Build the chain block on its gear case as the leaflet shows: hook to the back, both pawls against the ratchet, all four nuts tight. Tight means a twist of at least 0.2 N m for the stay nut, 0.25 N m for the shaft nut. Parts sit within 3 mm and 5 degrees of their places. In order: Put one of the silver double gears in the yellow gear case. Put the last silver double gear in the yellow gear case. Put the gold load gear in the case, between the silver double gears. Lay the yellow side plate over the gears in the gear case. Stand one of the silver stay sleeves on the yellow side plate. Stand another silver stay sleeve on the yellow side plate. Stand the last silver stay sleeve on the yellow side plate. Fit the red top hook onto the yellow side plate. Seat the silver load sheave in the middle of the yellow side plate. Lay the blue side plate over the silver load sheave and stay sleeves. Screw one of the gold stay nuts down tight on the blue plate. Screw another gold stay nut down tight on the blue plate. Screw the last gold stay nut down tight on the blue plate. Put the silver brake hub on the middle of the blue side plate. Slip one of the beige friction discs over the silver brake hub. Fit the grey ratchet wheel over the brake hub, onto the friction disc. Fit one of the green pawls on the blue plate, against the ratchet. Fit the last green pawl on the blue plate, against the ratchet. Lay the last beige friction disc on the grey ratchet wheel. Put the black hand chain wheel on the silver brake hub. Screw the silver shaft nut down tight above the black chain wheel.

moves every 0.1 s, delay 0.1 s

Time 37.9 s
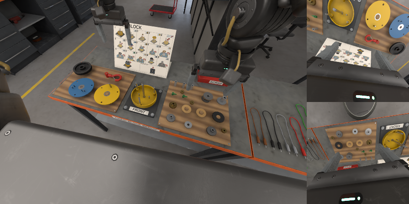C558 R545571307500600500402500518110e593469276 L458570374500600500402500518110e419492326

hold
B500500502
B500500507
B500500514
B500500521
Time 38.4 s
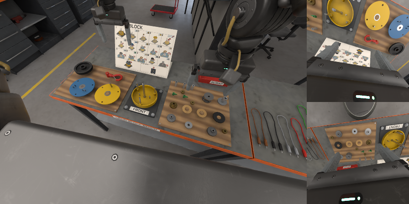C558 R545571307500600500402500518110e593469275 L458570374500600500402500518110e420492326

L498500500 B500500528
B500500535
R499500500 B500500541
R499500500 L499500499 B500500547
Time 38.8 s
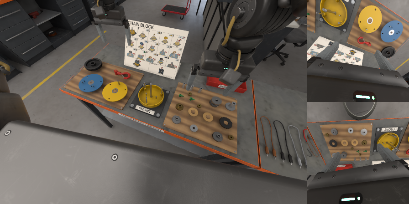C558 R545571307500600500402500518110e593470276 L458570374500600500402500518110e419492326

B500500552
B500500557
B500500563
B500500566
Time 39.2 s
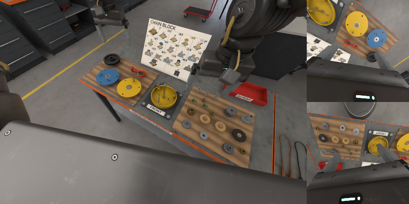C558 R545571307500600500402500518110e594470274 L458570374500600500402500518110e421492328

L499500500 B500500571
B500500574
R499499500 L499499499 B500500577
L499499499 B500500580
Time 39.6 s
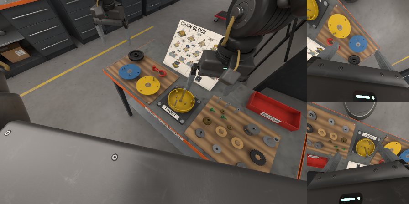C558 R545571307500600500402500518110e595470273 L458570374500600500402500518110e422492328

B500500582
R499500499 B500500583
B500500585
B500500584
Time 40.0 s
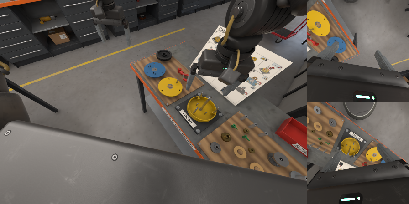C558 R545571307500600500402500518110e595469273 L458570374500600500402500518110e422492328

B500500584
B500500583
B500500582
B500500579
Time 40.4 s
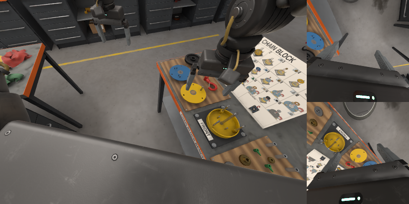C558 R545571307500600500402500518110e595470273 L458570374500600500402500518110e422492328

B500500577
B500500573
B500500570
B500500566
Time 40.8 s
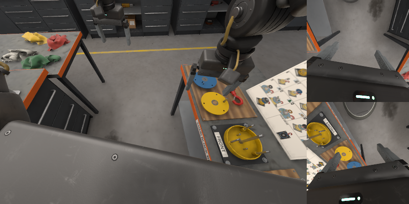C558 R545571307500600500402500518110e594470273 L458570374500600500402500518110e422492328

B500500560
R501500499 L501500500 B500500555
B500500550
B500500545
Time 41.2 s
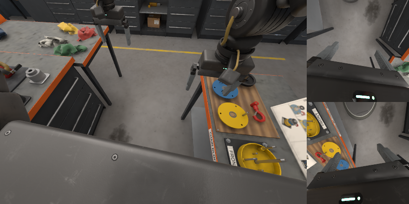C558 R545571307500600500402500518110e593470276 L458570374500600500402500518110e419492326

B500500538
L501499499 B500500532
B500500525
L502499500 B500500519
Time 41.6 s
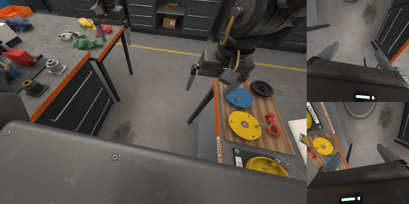C558 R545571307500600500402500518110e593469276 L458570374500600500402500518110e419492326

L502500500 B500500512
R502500499 L502500500
B507500501
B519500499
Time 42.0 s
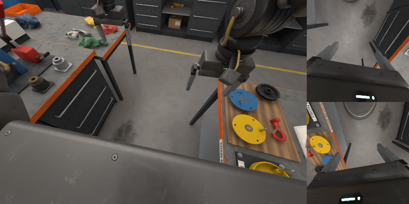C558 R545571307500600500402500518110e594470277 L458570375500600500402500518110e420492327

B533500499
B546500499
B554500499
B558500499
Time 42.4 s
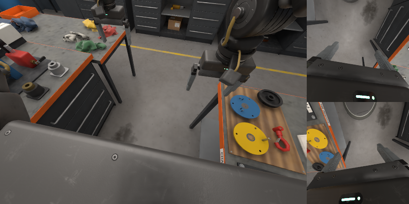C558 R545571307500600500402500518110e593469276 L458570374500600500402500518110e419492326

R500500501 B558500500
B554500500
B547500499
B536500499
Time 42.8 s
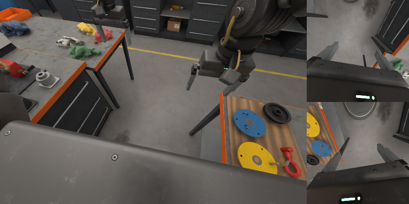C558 R545571307500600500402500518110e593469275 L458570374500600500402500518110e419492325

B523500500
B508500500
B500500496
B499500490
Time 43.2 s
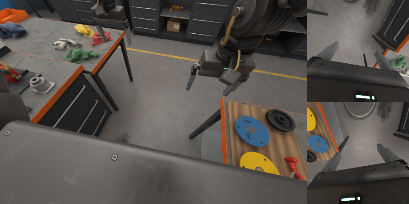C558 R545571307500600499402500518110e593469275 L458570374500600500402500518110e419492325

B500500482
B500500475
R503502504 L503503505 B500500469
B500500463
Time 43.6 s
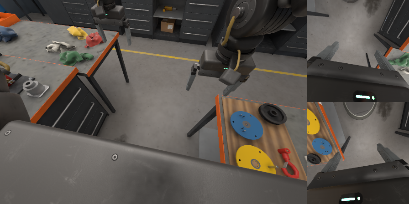C558 R545571307500600500402500518110e593469277 L458570374500600500402500518110e418492325

B500500458
B499500453
L501499498 B499500447
B500500441
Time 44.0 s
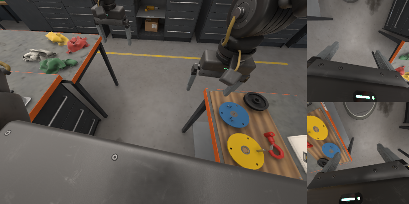C558 R545571307500600500402500518110e592470278 L459570375500600500402500518110e417492325

R501500501 B501500437
L501500501 B500500432
B500500429
B500500426
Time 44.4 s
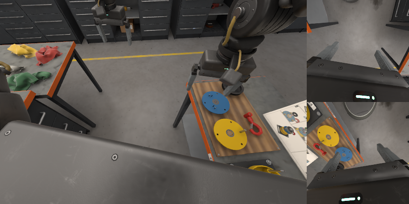C558 R546571307500600500402500518110e594469275 L459570374500600500402500518110e420492326

B500500422
B500500421
B500500419
B500500417
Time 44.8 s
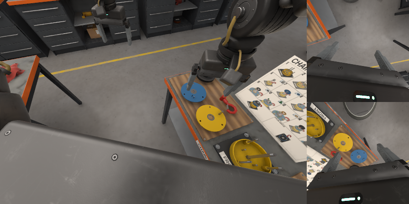C558 R546571307500600500402500518110e592469278 L459570375500600500402500518110e417492323

B500500415
R501500498 L501499499 B500500416
B500500417
B500500416
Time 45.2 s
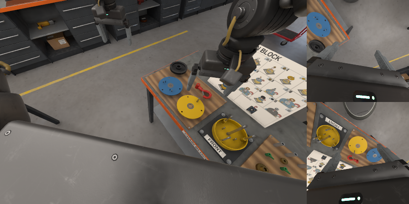C558 R546571306500600500402500518110e594470275 L459570375500600500402500518110e420492326

B500500418
B500500419
B500500422
B500500424
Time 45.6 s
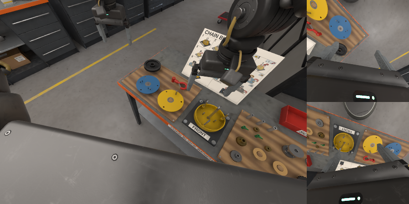C558 R546571306500600500402500518110e594469275 L459570375500600500402500518110e420492326

B500500427
B500500432
B500500437
B500500441
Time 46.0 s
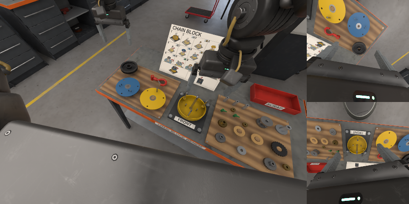C558 R546571306500600500402500518110e594470275 L459570375500600500402500518110e420492326

B500500445
R499500500 L499500499 B500500451
B500500457
B500500462
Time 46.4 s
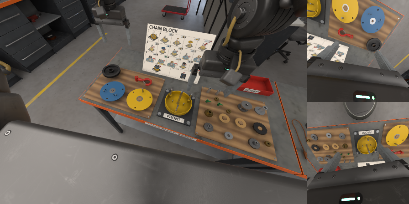C558 R545571307500600500402500518110e593470277 L459570374500600500402500518110e418492325

B500500469
R499499500 B500500475
L499500500 B500500482
L498500500 B500500488
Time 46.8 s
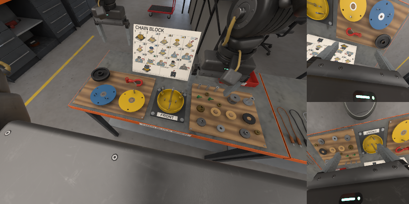C558 R545571307500600500402500518110e593470276 L459570374500600500402500518110e419492326

R499500500
hold
hold
hold
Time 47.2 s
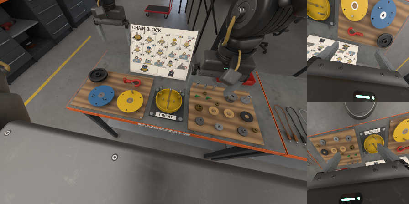C558 R545571307500600500402500518110e594470276 L458570374500600500402500518110e419492326

R500500500
hold
hold
hold
R503509500500507500500 L500507496499509500500
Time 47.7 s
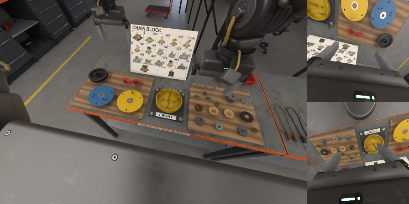C558 R545571307500600500402500518110e593470276 L458570374500600500402500518110e419492326

R507519500500517500500 L501515492498520501500
R511529500500529500500 L502521489497533501500
R513532501500538500482e505515518 L503522489497542502490
R513532501500544500500e505516518 L502522489497547503500
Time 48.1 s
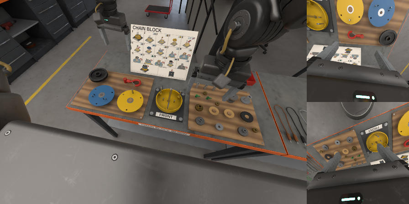C558 R548579307500600500410500545110e595475282 L459576371499600497412500548110e419494327

R511529500500546500469e504515517 L502519489497549503475
R510527499500547500500e511522520 L501517490497550503500e508503503
R509525499500547500481e514525520 L500516491498550504484
R508524500501548500500e511522517 L500517493499550504500e505504503
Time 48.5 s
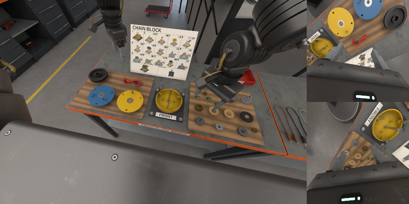C558 R552590307500600499447500585076e597480288 L459583368493600496454500589085e422494328

R509523501500548500482e507519515 L501516494500550505485e502505504
R509523500500547500500e512525516 L501515494500550505500
R508522500500547500492e512526515 L500514494501550504487e496507504
R508522499500547500500e508522513 L501514495502550504500e492508502
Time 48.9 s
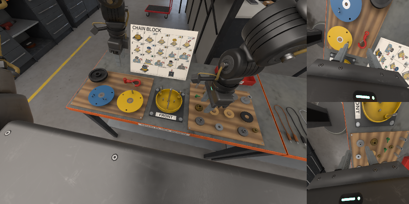C558 R556599307500600500510500600044e602489294 L460590365486599503521500598056e423496329

R508522500500547500500e507522512 L502514495503550503488e489508501
R507523500500548500500e508524512 L502514495503551503500e485511503
R507523500501548499500e513531513 L503514495503551503500
R508524500501547499500 L503514496504550502500
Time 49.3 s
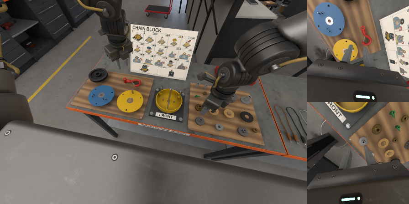C558 R559610307500600500574501567038e607502301 L461596363489598517584500554032e417500331

R509525500500547500500 L505515495504550501500e472519502
R509527501500548500500e511529509 L505514494504550500500e466523502
R509529500500547500500e514536509 L504514494504550499500e466522499
R509532500500545500500e513537508 L504515494505550498500e465520495
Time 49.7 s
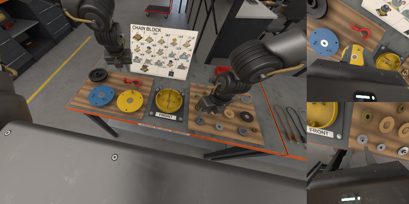C558 R562620308500600500600500508038e611514304 L462601361503596526599500488032e406507331

R509532500500540500500e514538505 L505516492504550498500
R508528500500530500500e512537503 L506516491504550497500
R505522500501520500500e509530502 L506516490503551496500
R502512500501510499500 L505518489502550496500
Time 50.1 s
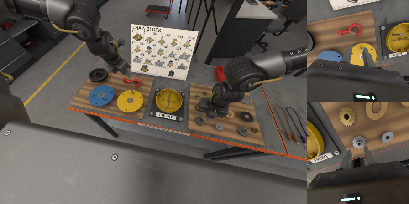C558 R566632308499600499592500460038e616528306 L464608358523595523569500428032e393516328

R500505500 L504520488502551496500
R500500500500500500500 L504522488501549495500e489527502
L503522488501544495500e495526504
L503520490500534496500
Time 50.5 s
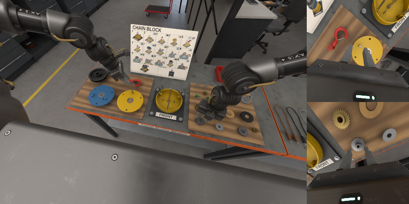C558 R566634308500600500589500455038e617530306 L467616353538593503509500400032e389526329

L502516493500523498500
R500500500 L501510496500513499500
hold
hold
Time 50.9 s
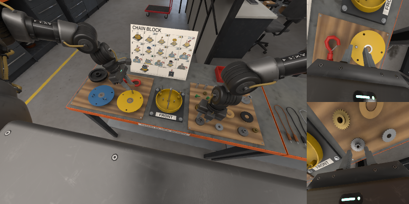C558 R566634308500600500589500455038e616530306 L467622351540591492479500402032e390530330

hold
R501508500
R502516501
R502520501
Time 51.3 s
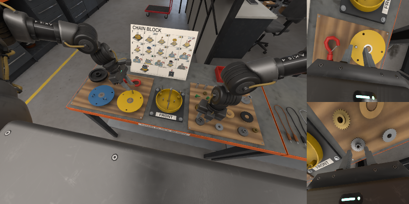C558 R566636308500600500589500455038e617532307 L467622351540591492479500402032e390530330

R502517501
R501510501
hold
hold
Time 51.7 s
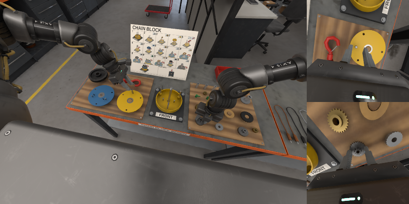C558 R567641308500600500589500455038e617536307 L467622351540591492479500402032e390530330

R500500499500500500471
hold
hold
R500500500
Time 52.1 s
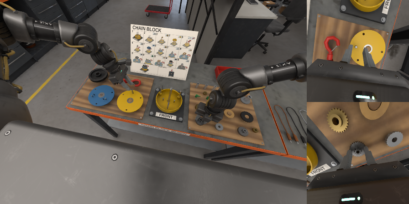C558 R567642308500600500589500455022e617537307 L467622351540591492480500402032e390530330

hold
hold
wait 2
R496491503500502500500
R490481506500505500500
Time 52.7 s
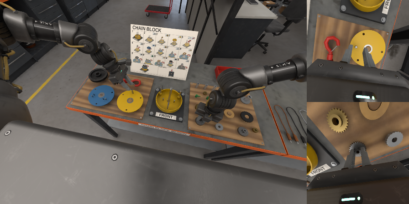C558 R567641308500600500589500455019e617537307 L467622351540591492480500402032e390530330

R480469512500511499500
R471462517500517499500
R466459521500524500500e469465508
R464460522500528500500
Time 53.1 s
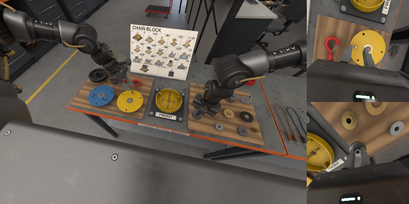C558 R558629313500600500580500440019e610528309 L467622351540591492480500402032e390530330

R462461523500532500500
R462462524500534500500
R461462525500536500500
R460463525500535500500
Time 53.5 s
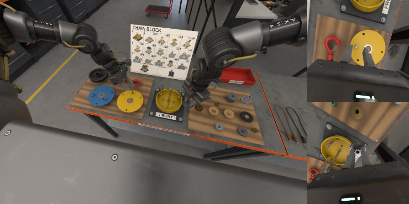C558 R541612324500600500540499408019e594514312 L467622351540591492480500402032e390530330

R459465525500534500500e463482503
R458467525501532500500e461483502
R458470525501528500500e459487502
R459475525501523500500e459492502
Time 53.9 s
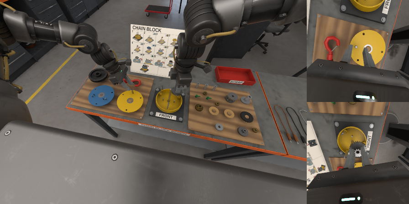C558 R527600332500600500502500400019e583509313 L467622351540591492480500402032e390530330

R466487521500516500500e464498502
R475500516500510500500e472505504
R486517509501505500500e486513506
R495532504501503501500e494522509
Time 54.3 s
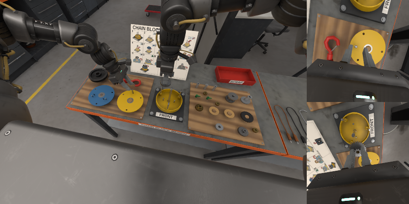C558 R514598340501600500481500402019e567509314 L467622351540591492480500402032e390530330

R500546500e498530511
R501553500
R500555499
R500551500 L499500500
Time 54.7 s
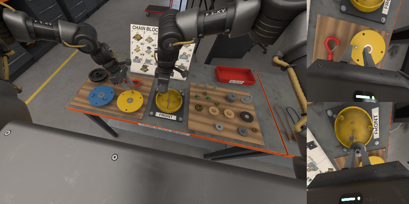C558 R513618340500600500479500402019e565523319 L467622351540591492480500402032e390529330

R500538500
R500526499
R501512499
hold
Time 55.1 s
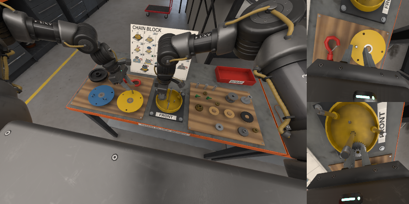C558 R514629340500600500480500402019e565531320 L467622351540591492480500402032e390529330

R500500500
hold
hold
R504501502
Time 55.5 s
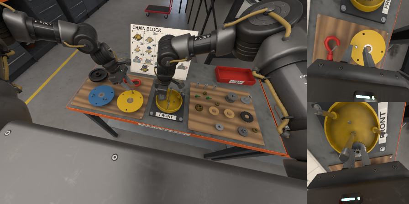C558 R514630340500600500480500402019e565532321 L467622351540591492480500402032e390530330

R507503503
R507504503
R503505501
R501506500
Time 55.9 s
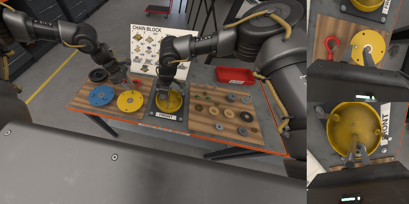C558 R516631342500600500480500402019e566533321 L467622351540591492480500402032e390530330

R500507500
R500509500
R500512500
R500513499
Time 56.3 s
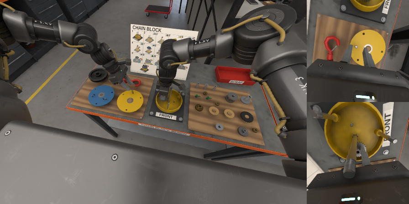C558 R516635342500600500480500402019e566535321 L467622351540591492480500402032e390530330

R500512500e496507501
R500508500e495501500
Re498501500
R500500499
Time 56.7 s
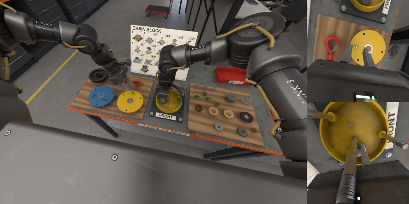C558 R516639342500600500480500402019e564538322 L467622351540591492480500402032e390530330

hold
hold
R500500499500499500511
hold
hold
